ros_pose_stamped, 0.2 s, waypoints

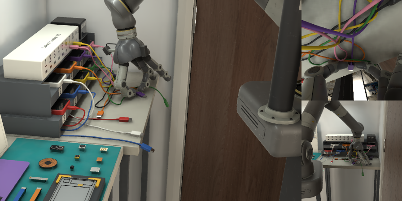R 411 400 856, -11 -18 -98, 68 -73 5, 18, tips 0 -22 158, 30 125 157, 0 20 160, -30 125 157. Base. Camera -944 607 1415, 90 -17 -39, -17 -99 4
pose: {position: {x: 0.4114, y: 0.4001, z: 0.8561}, orientation: {x: 0.926, y: 0.362, z: -0.086, w: 0.062}}
gripper: {position: 0.0184}
thumb: {thumb_x: 0.0000, thumb_y: -0.0220, thumb_z: 0.1577}
index: {index_x: 0.0303, index_y: 0.1249, index_z: 0.1567}
middle: {middle_x: 0.0000, middle_y: 0.0197, middle_z: 0.1598}
ring: {ring_x: -0.0303, ring_y: 0.1248, ring_z: 0.1568}
base: {forward: 0.0000, left: 0.0000, turn_left: 0.000}

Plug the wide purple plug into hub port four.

gripper: {position: 0.0186}
thumb: {thumb_x: 0.0000, thumb_y: -0.0221, thumb_z: 0.1578}
index: {index_x: 0.0303, index_y: 0.1251, index_z: 0.1564}
middle: {middle_x: 0.0000, middle_y: 0.0197, middle_z: 0.1597}
base: {forward: 0.0000, left: 0.0001, turn_left: 0.000}
